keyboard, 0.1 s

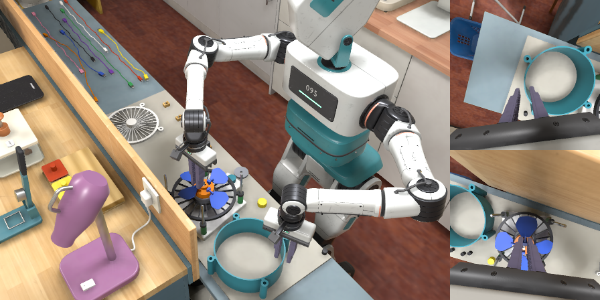R -79 1114 926, 0 100 0, -71 0 70, 12. L 174 1153 691, 0 100 0, -89 0 45, 26. Base. Camera 1272, 0 72 69, 100 -1 0

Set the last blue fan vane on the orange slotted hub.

R> f5 x12
